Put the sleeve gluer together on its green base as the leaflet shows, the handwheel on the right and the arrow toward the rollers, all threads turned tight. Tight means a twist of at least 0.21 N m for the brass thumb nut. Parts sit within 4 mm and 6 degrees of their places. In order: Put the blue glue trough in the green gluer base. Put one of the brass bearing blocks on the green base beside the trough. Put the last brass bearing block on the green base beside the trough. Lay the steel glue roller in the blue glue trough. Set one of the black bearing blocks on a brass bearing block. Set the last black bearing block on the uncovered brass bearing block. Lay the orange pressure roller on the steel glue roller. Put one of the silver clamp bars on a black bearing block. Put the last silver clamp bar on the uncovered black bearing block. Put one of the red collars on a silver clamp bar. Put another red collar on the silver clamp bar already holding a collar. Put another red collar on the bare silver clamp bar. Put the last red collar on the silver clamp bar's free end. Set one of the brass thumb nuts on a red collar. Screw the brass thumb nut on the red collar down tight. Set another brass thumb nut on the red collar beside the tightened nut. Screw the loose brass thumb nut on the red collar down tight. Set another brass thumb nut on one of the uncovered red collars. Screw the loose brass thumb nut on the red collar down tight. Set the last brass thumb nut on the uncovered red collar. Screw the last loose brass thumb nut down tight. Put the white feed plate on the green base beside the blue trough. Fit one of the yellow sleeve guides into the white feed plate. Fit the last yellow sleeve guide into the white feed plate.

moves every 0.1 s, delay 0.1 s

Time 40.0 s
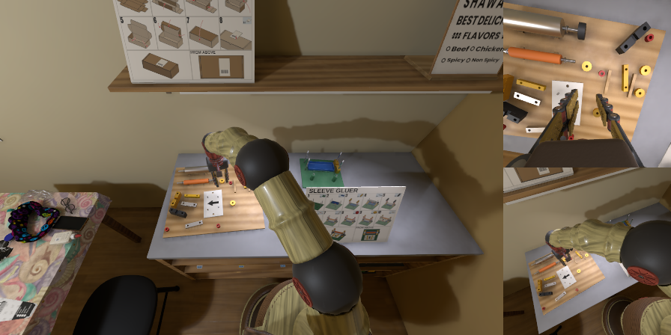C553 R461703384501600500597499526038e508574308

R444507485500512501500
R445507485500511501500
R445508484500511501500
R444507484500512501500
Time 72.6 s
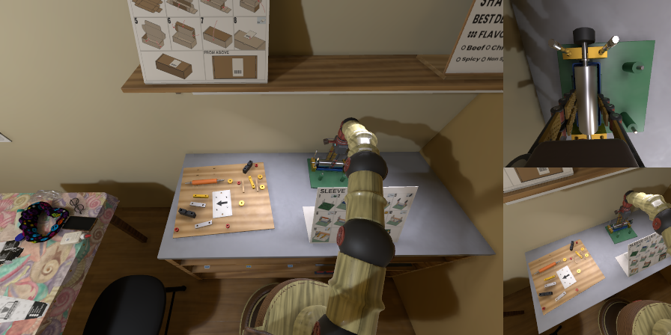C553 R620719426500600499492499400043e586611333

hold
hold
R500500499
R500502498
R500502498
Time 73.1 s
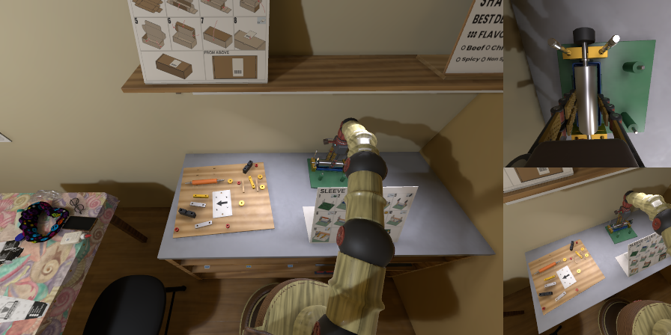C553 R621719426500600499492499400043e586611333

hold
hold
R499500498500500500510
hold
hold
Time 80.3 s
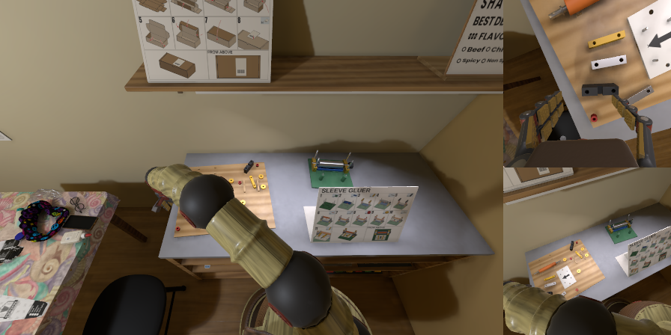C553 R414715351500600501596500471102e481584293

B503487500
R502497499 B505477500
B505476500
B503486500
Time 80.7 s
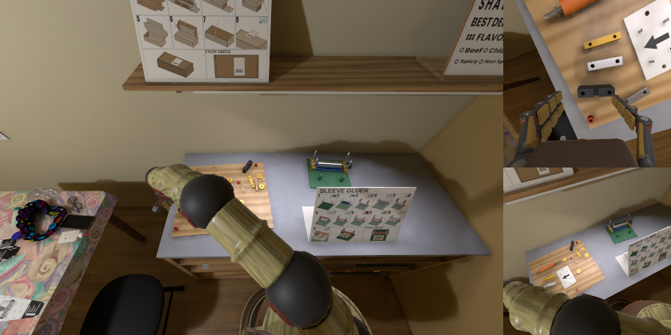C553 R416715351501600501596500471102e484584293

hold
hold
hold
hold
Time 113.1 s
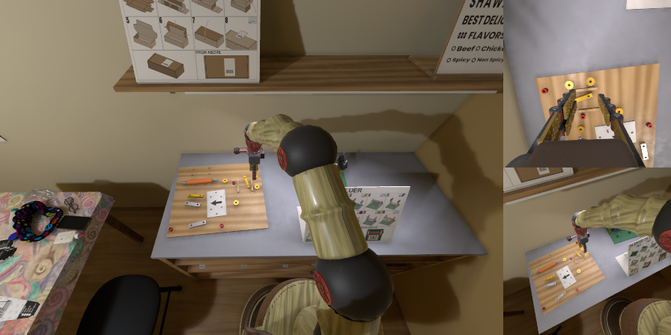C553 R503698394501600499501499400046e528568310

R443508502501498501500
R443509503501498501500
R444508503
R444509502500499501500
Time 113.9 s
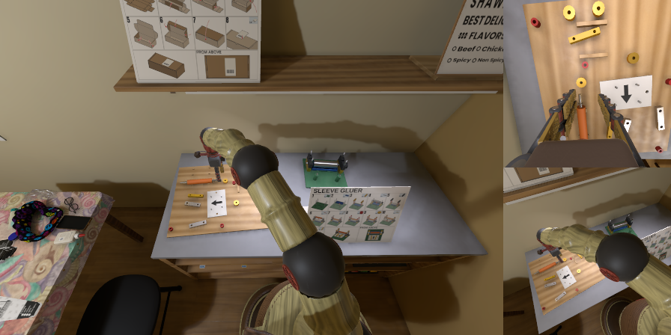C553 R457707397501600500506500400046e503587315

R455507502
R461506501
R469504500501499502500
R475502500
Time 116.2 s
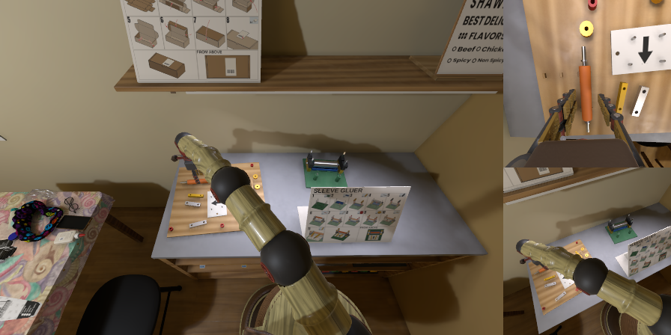C553 R429717399500600500509500400046e489610319

R501517498
R501510498
R501503498
hold
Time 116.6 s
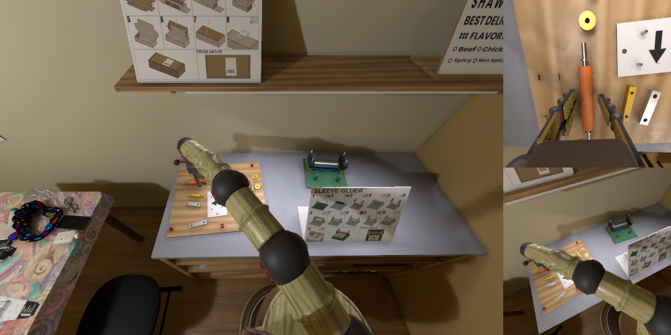C553 R429725399500600500509500400046e488615319

hold
R502498498500500500460
R501498498500500500460
R501498498500500500460
hold
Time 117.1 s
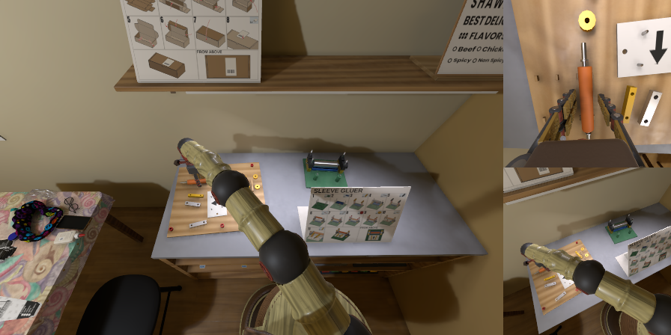C553 R429725399500600500509500400046e488616319

hold
hold
hold
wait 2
R502497498501500500460
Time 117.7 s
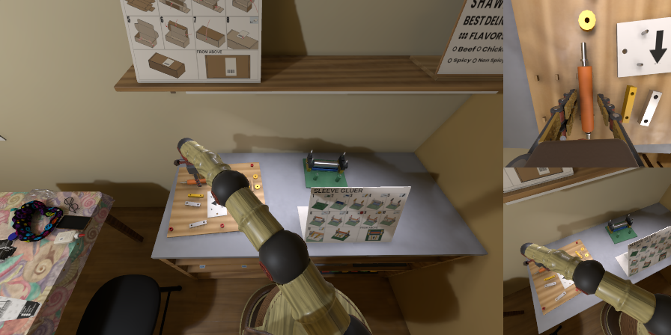C553 R429725399500600500509500400040e488616319

R502497498501500500464
hold
R501498498
hold
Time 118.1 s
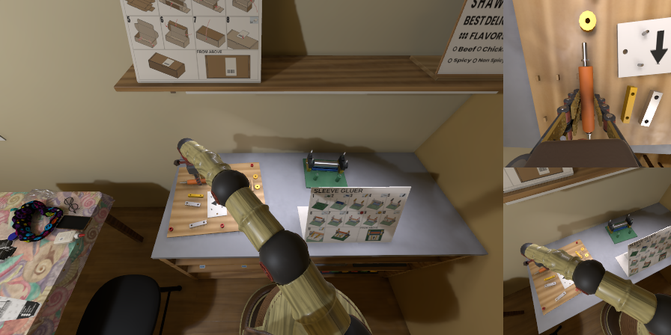C553 R429725399500600501509501400027e488615319

hold
hold
R501486497
R502473497
R502460498
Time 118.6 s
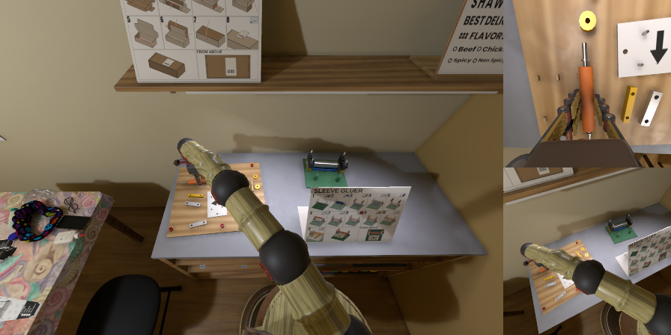C553 R429724399500600500509500400027e488615319

R504457498
R510462500
R520470501
R532481501
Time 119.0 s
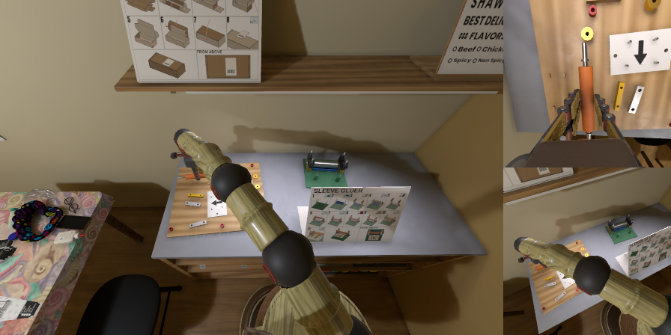C553 R431709400500600501509501400027e490604317

R541486502
R550489502
R556489503
R558490504500501499500
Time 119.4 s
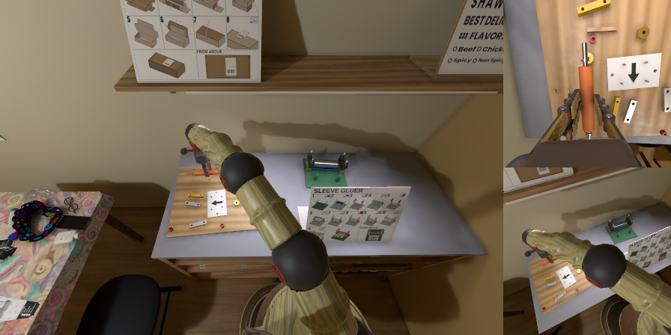C553 R446704401499600501509501400027e499592317

R558490504500502499500
R558490504500502499500
R558489503500502500500
R558489503500502500500
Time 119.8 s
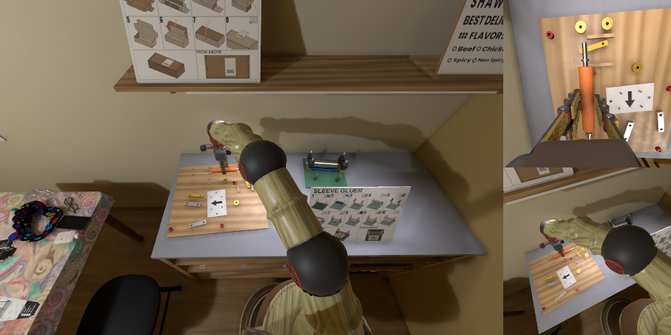C553 R469701403500600501507501400027e511582316

R559489503499502499500
R559489504499502499500
R558490505500502499500
R558490504500502499500
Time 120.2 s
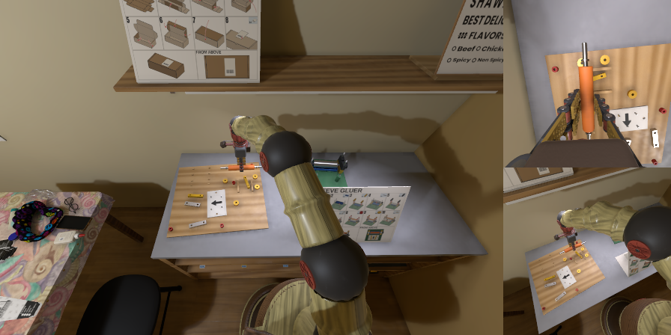C553 R492697405500600500504500400027e523576316

R558490503500502499500
R558489504500502500500
R558489504500502500500
R558490505500502499500
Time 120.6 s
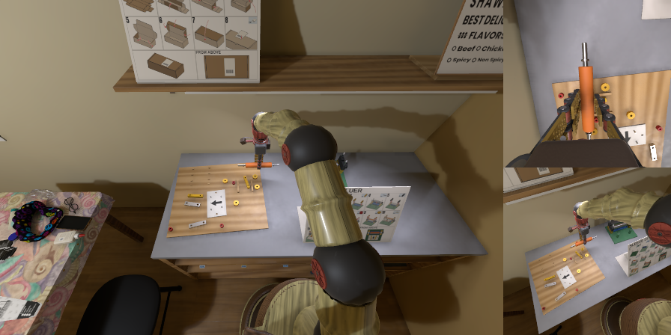C553 R515694406499600500501500400027e534571316

R558491505500502499500
R558492507500502499500
R558492508
R558494509500502499500
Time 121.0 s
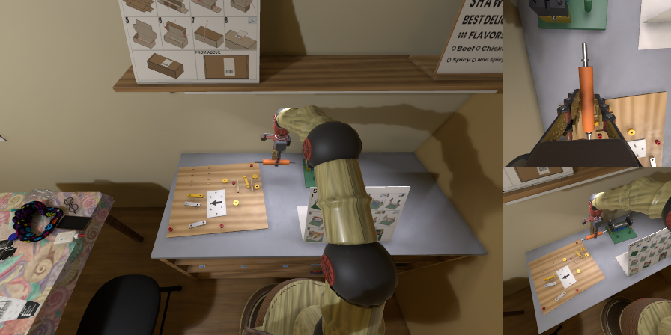C553 R539692409500600500498500400027e545570316

R557495510500502500500
R557496511500502500500
R557496512500502499500
R557496513501502499500
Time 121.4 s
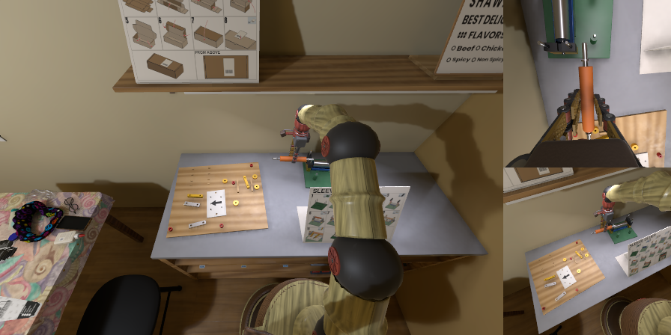C553 R561690414499600499496499400027e556573319

R556497513501502499500
R557497513501502500500
R557497513500502500500
R556495513
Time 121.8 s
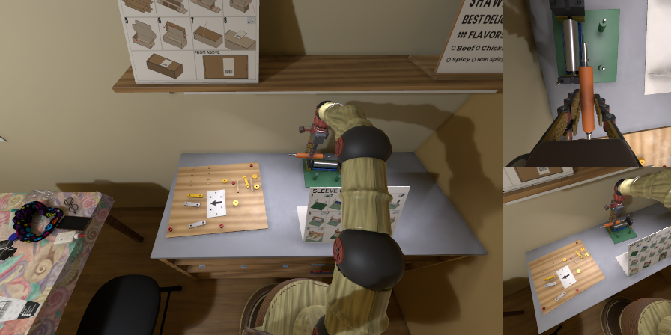C553 R584690419500600499493499400027e567579323

R553494512
R545495510
R536499507
R524509504
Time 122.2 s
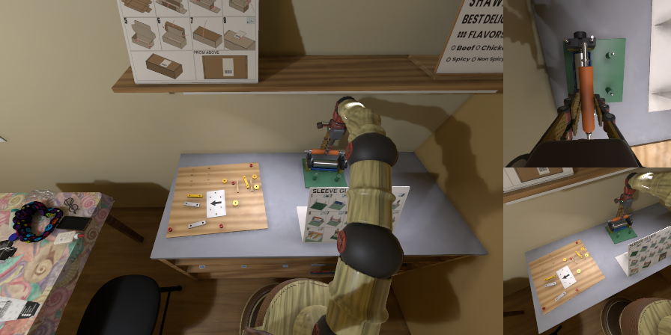C553 R605689425499600499492499400027e577588327

R515518503
R506524500
R502522499
R500516499
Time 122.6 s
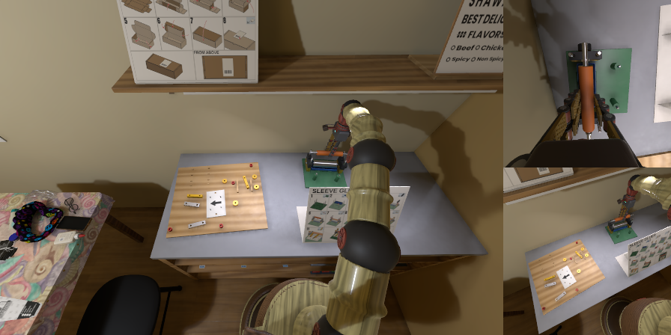C553 R612696426499600499492499400027e581596329

R499510498
R499503499
hold
hold
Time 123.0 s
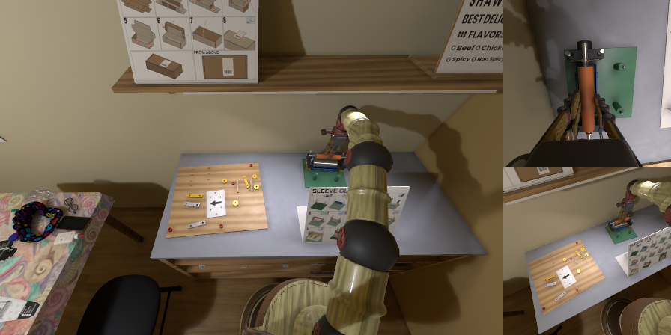C553 R612702426500600499492499400027e582599330

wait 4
R499498498
hold
hold
hold
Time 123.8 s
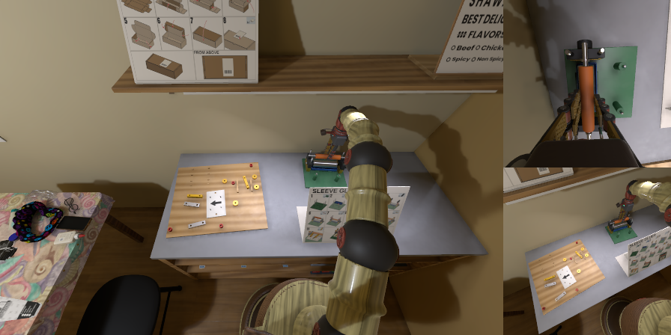C553 R612702426500600499492499400027e581599330

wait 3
R501502498
R501506499500500501500
R501509498
R501507499
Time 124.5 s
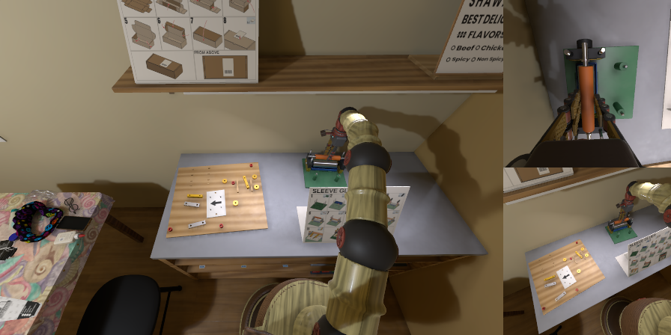C553 R612704427499600499492499400027e582600331

R500505498
R500503498
R500503498
R500504498
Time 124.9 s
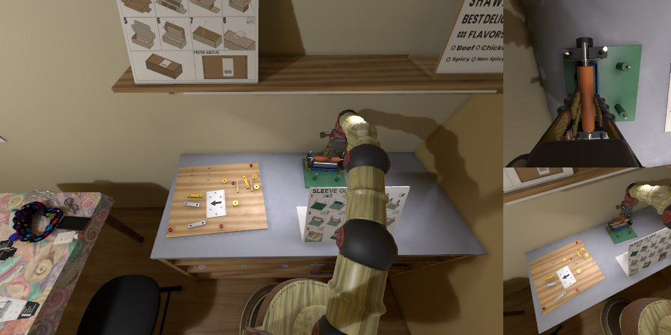C553 R613708426499600499492499400027e582602331

hold
hold
hold
R500500498
R500503498
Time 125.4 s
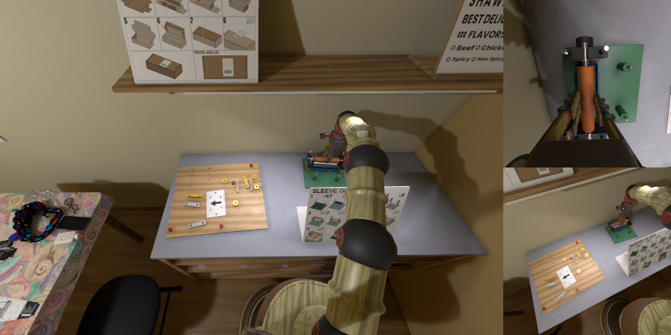C553 R613709426499600499492499400027e582603331

R500503498
hold
hold
R500499498500500500510
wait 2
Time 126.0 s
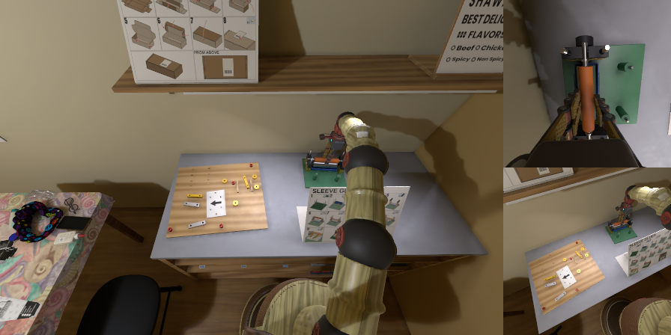C553 R613710427499600499492499400027e582604332

hold
hold
hold
hold
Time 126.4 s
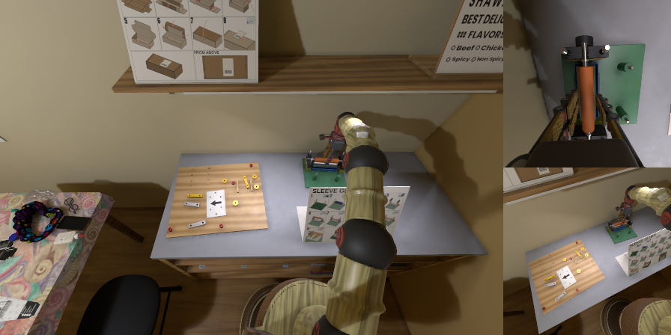C553 R613711427499600499492499400037e582604332

hold
R500486498
R500474498
R500462499
R499460497
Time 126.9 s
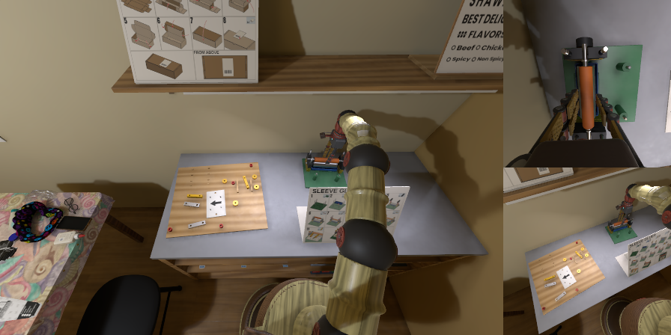C553 R613706426499600499492499400037e582601331

R496462497
R492468496500499500540
R483480493500496500540
R473489490500494500540
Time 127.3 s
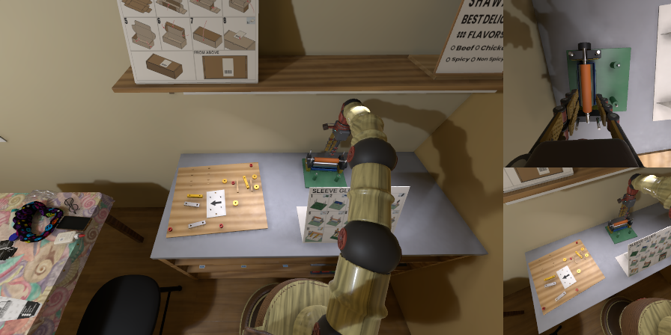C553 R611692426499600500493499400037e581593329

R460496486499492500540
R451497484500490500540
R446498482500489500540
R445498482500489500540
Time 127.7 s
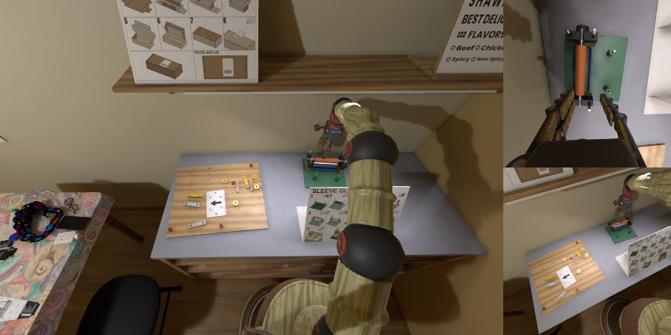C553 R597690422499600499503499400059e573583324

R445498482500489501534
R446499482500489501500
R446499482500489501500
R446499482500489500500
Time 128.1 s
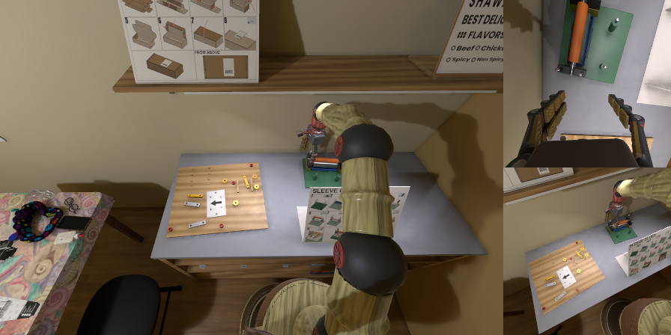C553 R575690415499600500519500402095e562574320

R446500482500489500500
R446501481500488501500
R446502481499489501500
R446502482500489501500
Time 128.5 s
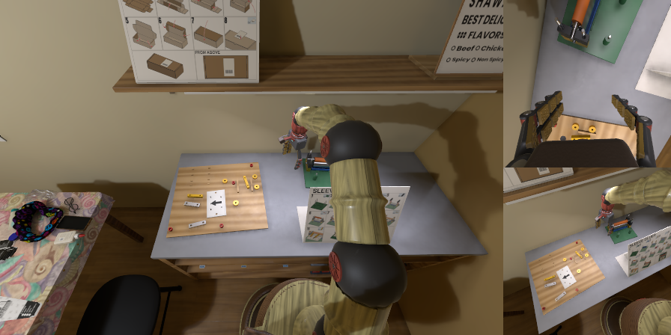C553 R552690408500600500535500406102e552568315

R446504482500489501500
R446505482500489501500
R446507482500489500500
R446507483500489500500
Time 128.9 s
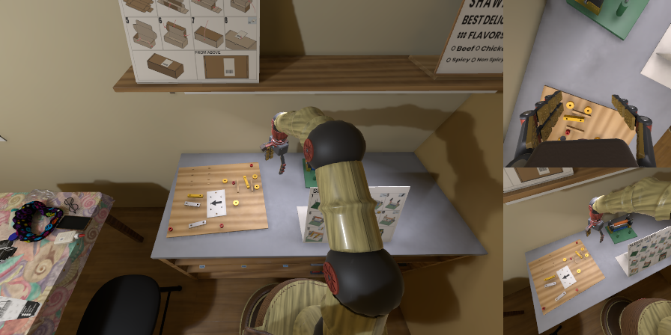C553 R530693402500600500549500413102e541566312

R446508482500489501500
R447508482500489501500
R447508482500489501500
R447507482500489501500
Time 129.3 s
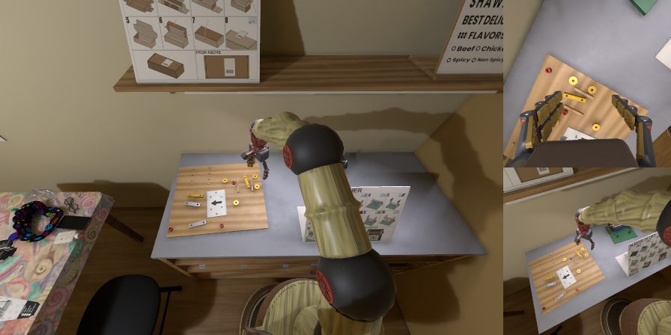C553 R508696395500600500562500422102e531567310

R447507483500489501500
R447507483500489501500
R446508482500489501500
R446508482500488501500
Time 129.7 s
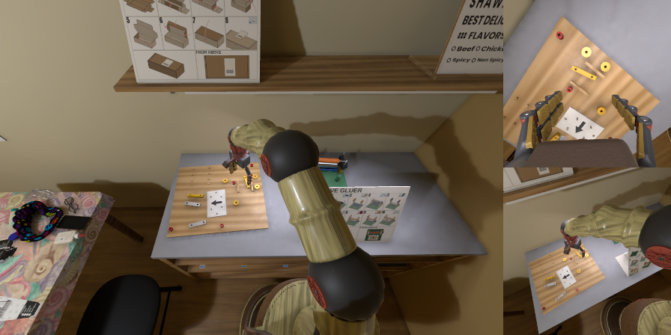C553 R486700389500600500574500432102e520569308

R447507482500488500500
R447506483500489500500
R447508482500489501500
R446508482501489501500
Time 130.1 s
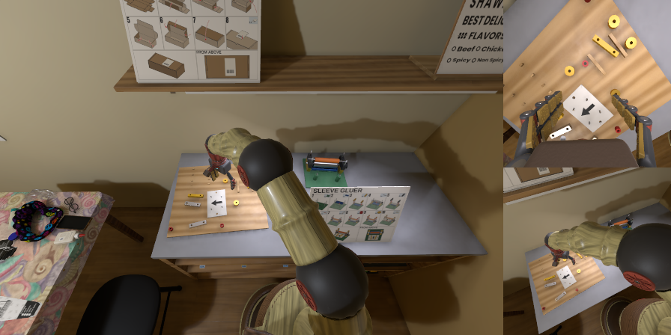C553 R464704382501600500584499445102e508574307

R447508482501489501500
R447507482500489501500
R447507482500489501500
R447507482500489501500
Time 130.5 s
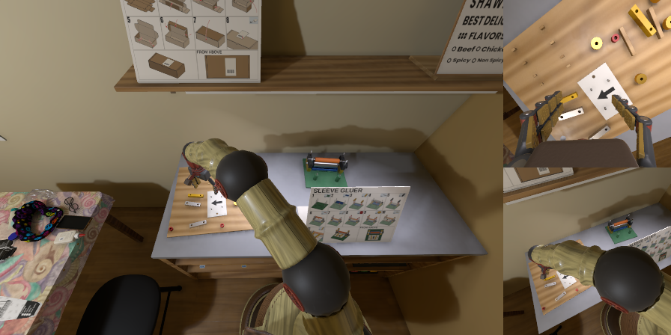C553 R442708376501600500591499459102e497580305

R449507483500489501500
R452506484500490501500
R458506485500491501500
R464504488501492501500
